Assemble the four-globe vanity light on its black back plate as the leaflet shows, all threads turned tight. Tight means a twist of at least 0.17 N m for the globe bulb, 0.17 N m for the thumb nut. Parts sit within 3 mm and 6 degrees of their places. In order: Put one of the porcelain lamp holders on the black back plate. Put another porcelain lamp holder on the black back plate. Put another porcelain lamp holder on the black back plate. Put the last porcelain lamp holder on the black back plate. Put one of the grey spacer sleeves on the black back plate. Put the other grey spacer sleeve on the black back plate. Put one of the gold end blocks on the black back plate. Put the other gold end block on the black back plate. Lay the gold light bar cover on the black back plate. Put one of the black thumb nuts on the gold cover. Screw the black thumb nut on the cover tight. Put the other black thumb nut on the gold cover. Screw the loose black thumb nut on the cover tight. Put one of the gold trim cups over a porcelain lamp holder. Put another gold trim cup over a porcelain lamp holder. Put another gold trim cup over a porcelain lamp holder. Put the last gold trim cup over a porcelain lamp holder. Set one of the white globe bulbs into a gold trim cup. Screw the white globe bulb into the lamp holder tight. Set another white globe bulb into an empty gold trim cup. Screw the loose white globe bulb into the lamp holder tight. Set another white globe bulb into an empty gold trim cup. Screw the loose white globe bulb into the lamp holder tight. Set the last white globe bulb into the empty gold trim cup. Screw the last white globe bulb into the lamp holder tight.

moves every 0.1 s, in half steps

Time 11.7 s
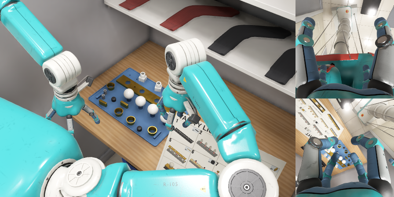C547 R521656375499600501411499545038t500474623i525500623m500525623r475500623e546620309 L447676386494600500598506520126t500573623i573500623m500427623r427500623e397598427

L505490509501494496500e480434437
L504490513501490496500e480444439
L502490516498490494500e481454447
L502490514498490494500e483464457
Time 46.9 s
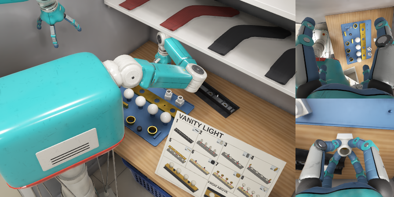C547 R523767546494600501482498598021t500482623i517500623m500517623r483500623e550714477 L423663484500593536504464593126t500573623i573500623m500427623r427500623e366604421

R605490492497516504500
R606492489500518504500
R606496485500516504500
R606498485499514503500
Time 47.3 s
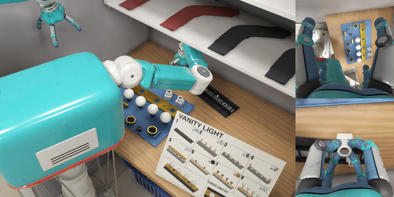C547 R546766544490599501495498600021t500482623i517500623m500517623r483500623e554711470 L423663484500593536504464593126t500573623i573500623m500427623r427500623e366605421

R603498491499514503500
R596502500500514504500
R584508506500512504500
R561510507499508503500
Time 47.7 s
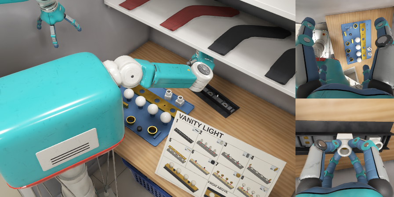C547 R566767545486599502504498600021t500482623i517500623m500517623r483500623e554709472 L423663484500593536504464593126t500573623i573500623m500427623r427500623e366604421

R537510505498506501500
R517504502
hold
hold
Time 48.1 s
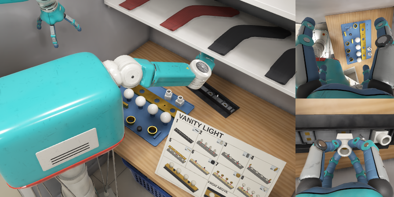C547 R569768546486599502506499600021t500482623i517500623m500517623r483500623e553708476 L423663484500593536504464593126t500573623i573500623m500427623r427500623e366604421

R500498500
hold
R500498500
R500502500
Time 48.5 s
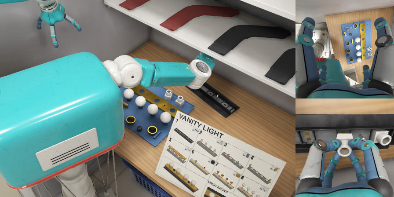C547 R569769546486599502506499600021t500482623i517500623m500517623r483500623e553708476 L423663484500593536504464593126t500573623i573500623m500427623r427500623e366604421

R498506501498500501500
R497508499
R499508498
R499508498
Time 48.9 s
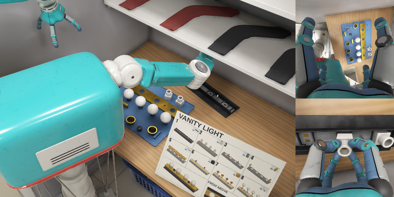C547 R569771546486599501506500600021t500482623i517500623m500517623r483500623e553709477 L423663484500593536504464593126t500573623i573500623m500427623r427500623e366604421

R500508500i483501491m500483491r517501491
R500510500
R500510500
R499508498
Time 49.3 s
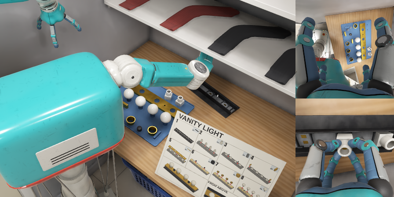C547 R569773546486599501506500600021t500483623i517500623m500517623r483500623e552710477 L423663484500593536504464593126t500573623i573500623m500427623r427500623e366604421

R501508497
hold
R504500500
hold
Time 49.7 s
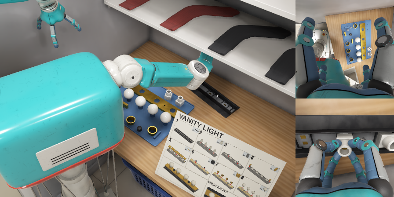C547 R570775546486599501506500600021t500483623i517500623m500517623r483500623e551711477 L423663484500593536504464593126t500573623i573500623m500427623r427500623e366604421

R502498499499500498500
R497498499498500488500
R492500502498500480500
R491502500499500482500
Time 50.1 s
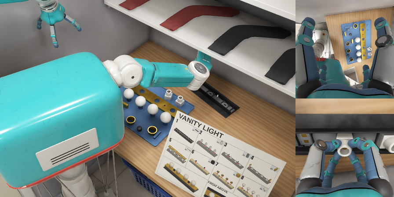C547 R569775546495600500506500600021t500483623i517500623m500517623r483500623e552711476 L423663484500593536504464593126t500573623i573500623m500427623r427500623e366604421

R493504499499500489500
R497506499
R498506501
Rt500512494i483501492r517501492
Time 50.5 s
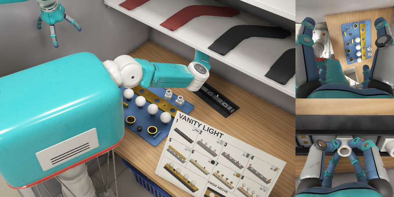C547 R568777546498600500506500600021t500482623i517500623m500517623r483500623e552712476 L423663484500593536504464593126t500573623i573500623m500427623r427500623e366604421

R499500498i483501492m500483492r517501492
Ri483501492r517501492
Ri483501492r517501492
Rt500510495i486501493m500486493r514501493
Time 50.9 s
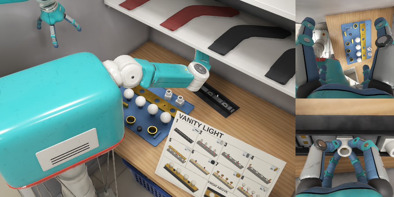C547 R568777546498600500506500600021t500483623i517500623m500517623r483500623e552712476 L423663484500593536504464593126t500573623i573500623m500427623r427500623e366604421

Rt500504498i495500498m500494498r506500498
Rt500499500i501500500m500501500r499500500
Rt500498500i502500500m500502500r498500500
Rt500497500i503500500m500503500r497500500
Rt500496500i504500500m500504500r496500500
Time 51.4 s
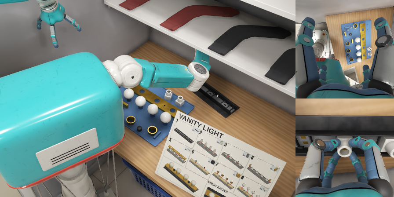C547 R568777546498600500506501600027t500480623i520500623m500520624r480500623e552712476 L423663484500593536504464593126t500573623i573500623m500427623r427500623e366604421

Rt500494500i507500500m500507500r493500500
Rr495500500
Ri504500500
Rm500502500
R500496500
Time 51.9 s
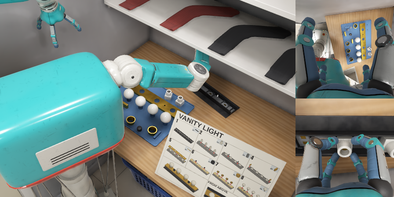C547 R568777546498600500506500600038t500475623i526500623m500526624r475500624e552712476 L423663484500593536504464593126t500573623i573500623m500427623r427500623e366604421

R500486500
R500474500
R493466492502496499500
R483464482503490498500
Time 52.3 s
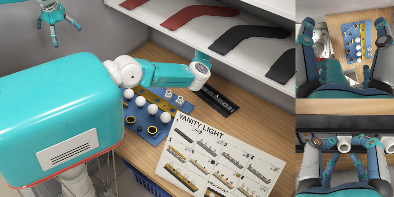C547 R567773546499600500505500600038t500474623i526500623m500526624r475500624e553710474 L423663484500593536504464593126t500573623i573500623m500427623r427500623e366604421

R464472468506482499500
R446486457504474500500
R429494455499468503500
R419496460495466503500
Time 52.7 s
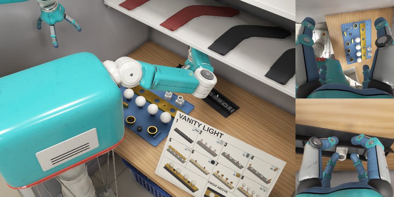C547 R556769537499600502487498599038t500474623i526500623m500526624r475500624e557709463 L423663484500593536504464593126t500573623i573500623m500427623r427500623e366605421

R414496461497466502500
R418496459498466501500
R424496453500466500500
R435496453501470497500
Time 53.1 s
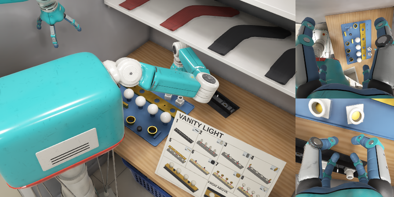C547 R538769527499600501462499592038t500474623i526500623m500526624r475500624e558708456 L423663484500593536504464593126t500573623i573500623m500427623r427500623e366605421

R453498464499478498500
R472498479497486499500
R487498489
hold
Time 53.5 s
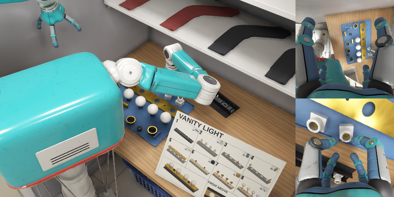C547 R531769521500600500451500587038t500474623i526500623m500526624r475500624e559708454 L423663484500593536504464593126t500573623i573500623m500427623r427500623e366604421

hold
hold
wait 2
R501498502
hold
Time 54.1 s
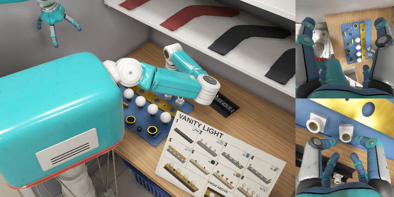C547 R531769521500600500451500587038t500474623i526500623m500526624r475500624e559708454 L423663484500593536504464593126t500573623i573500623m500427623r427500623e366604421

hold
R500498500
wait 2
R498502497
R495508491
R492520486
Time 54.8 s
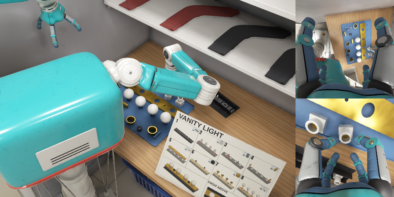C547 R531770521500600500451500587038t500474623i526500623m500526624r475500624e559708453 L423663484500593536504464593126t500573623i573500623m500427623r427500623e366604421

R491530484502502499500
R494528490
R498522492500500500500
R500512496
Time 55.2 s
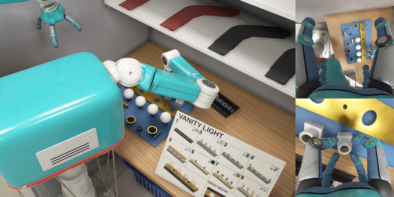C547 R529776518500600500452500588038t500474623i526500623m500526624r475500624e558711451 L423663484500593536504464593126t500573623i573500623m500427623r427500623e366604421

hold
hold
hold
Rt500505500i495500500m500494500r506500500
hold
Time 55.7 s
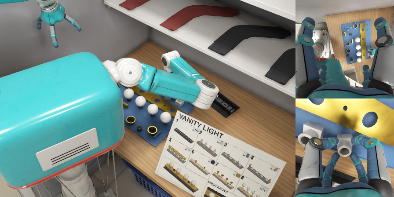C547 R529777518500600500452500588034t500477623i524500623m500524624r477500624e558711451 L423663484500593536504464593126t500573623i573500623m500427623r427500623e366604421

Rt500506500i494500500m500494500r506500500
Rt500506500i494500500m500494500r506500500
Rt500505500i494500500m500494500r506500500
Rt500505500i494500500m500494500r506500500
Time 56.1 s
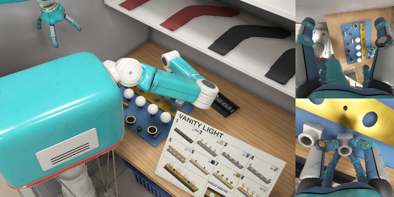C547 R529777518500600500452500588023t500482624i519500624m500519625r482500625e558711451 L423663484500593536504464593126t500573623i573500623m500427623r427500623e366604421

R500498500t500502499i497500499m500496498r504500498
Rt500506497i491500496m500490495r510500495
Rt500510494i485500492m500484491r516500491
Rt500513493i482500490m500482490r519500490
R500492500t500512494i483500491r518500491
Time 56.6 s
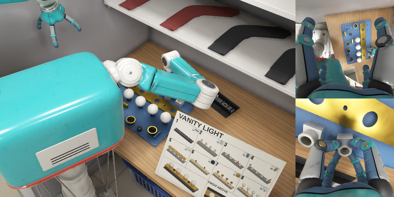C547 R529777518500600500452500588021t500483623i517500623m500517623r483500623e558711451 L423663484500593536504464593126t500573623i573500623m500427623r427500623e366604421

R500482500
R508474502500502500500m500483491
R521468509499508498500
R539470517498514497500
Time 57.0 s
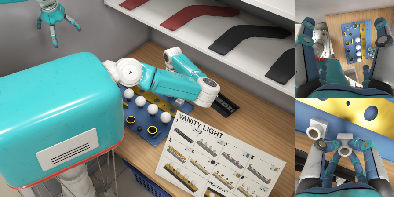C547 R532771520501600500455501589021t500483623i517500623m500517623r483500623e559709452 L423663484500593536504464593126t500573623i573500623m500427623r427500623e366604421

R561478523498520497500
R581484522496524497500
R591486516495528498500
R593486508495528498500
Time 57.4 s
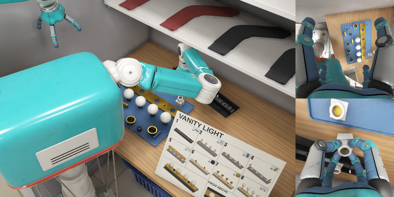C547 R550769524502600496473504596021t500483623i517500623m500517623r483500623e559706454 L423663484500593536504464593126t500573623i573500623m500427623r427500623e366604421

R597486501495528498500
R598488499495528498500
R597490501495528498500
R591494507495526498500
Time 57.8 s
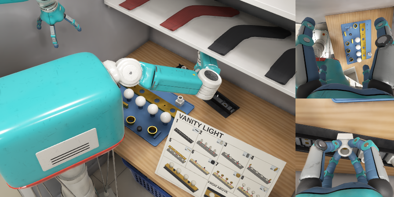C547 R572767525501600491494509599021t500483623i517500623m500517623r483500623e560704457 L423663484500593536504464593126t500573623i573500623m500427623r427500623e366604421

R581502510494522501500
R562510509494516501500
R542512506496512500500
R524508503
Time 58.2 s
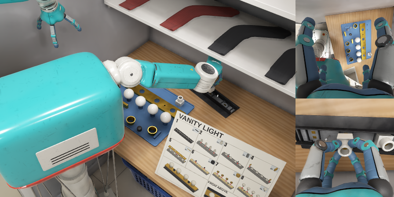C547 R584769527499599487505513599021t500483623i517500623m500517623r483500623e558704466 L423663484500593536504464593126t500573623i573500623m500427623r427500623e366604421

R509502500500502500500
hold
hold
hold
R498500501
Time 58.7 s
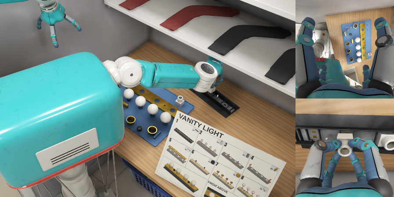C547 R584769527499599488506513599021t500483623i517500623m500517623r483500623e558704467 L423663484500593536504464593126t500573623i573500623m500427623r427500623e366604421

R498504501499502498500
R500506500
R500508500
R500510500
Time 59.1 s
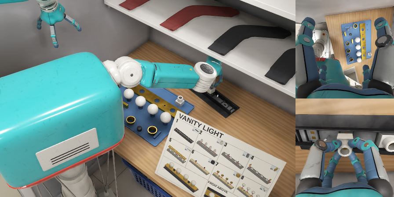C547 R584771528499599487507513599021t500483623i517500623m500517623r483500623e557705468 L423663484500593536504464593126t500573623i573500623m500427623r427500623e366604421

R500510500
R500508500
R499508498
R499508498
